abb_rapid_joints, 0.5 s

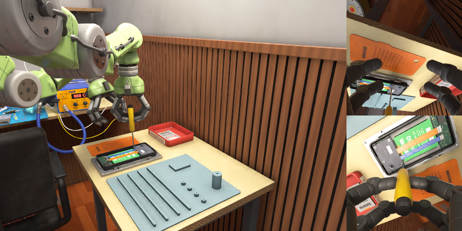R joints -42 42 15 40 138 121 34, 511 195 927, 0 -1 -100, -84 54 0, 11, tips 19 -14 130, 18 13 131, -18 6 130, -18 -6 130. L joints 30 18 9 81 146 149 -69, 506 323 895, 9 -42 -90, 98 22 0, 60, tips 18 38 138, 18 -38 139, -18 -39 139, -18 38 139. Torso joints 774. Base. Camera 116 -478 1218, 61 72 -34, 76 -65 0
T_ROB_R: MoveAbsJ [-42.4,42.4,14.8,40.5,138.3,121.0,33.5], vmax, fine, tool0;
T_ROB_R: g_MoveTo 10.9;
T_ROB_R: Set_thumb [18.7,-14.3,130.3];
T_ROB_R: Set_index [18.4,12.6,130.7];
T_ROB_R: Set_middle [-18.4,6.0,129.7];
T_ROB_R: Set_ring [-18.4,-5.6,129.7];
T_ROB_L: MoveAbsJ [29.8,17.6,9.0,81.0,145.6,148.7,-68.9], vmax, fine, tool0;
T_ROB_L: g_MoveTo 60.3;
T_ROB_L: Set_thumb [18.2,37.8,138.1];
T_ROB_L: Set_index [18.4,-38.5,138.8];
T_ROB_L: Set_middle [-18.4,-38.7,138.9];
T_ROB_L: Set_ring [-18.4,38.3,138.8];
Set_torso [774.0];
Set_base [0.0,0.0,0.0];

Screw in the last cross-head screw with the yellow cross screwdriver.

T_ROB_R: MoveAbsJ [-43.5,33.0,26.9,39.4,136.9,123.3,-32.0], vmax, fine, tool0;
T_ROB_R: g_MoveTo 0.0;
T_ROB_R: Set_thumb [18.6,-5.3,125.3];
T_ROB_R: Set_index [24.4,-1.4,122.7];
T_ROB_R: Set_middle [-18.4,-5.4,122.2];
T_ROB_R: Set_ring [-18.4,5.8,122.2];
T_ROB_L: MoveAbsJ [29.7,17.7,9.0,81.0,145.6,148.7,-68.8], vmax, fine, tool0;
T_ROB_L: Set_thumb [18.2,37.7,138.2];
T_ROB_L: Set_index [18.4,-38.9,138.5];
T_ROB_L: Set_middle [-18.4,-38.8,139.1];
T_ROB_L: Set_ring [-18.4,38.6,139.0];
Set_base [-0.1,-0.1,0.0];
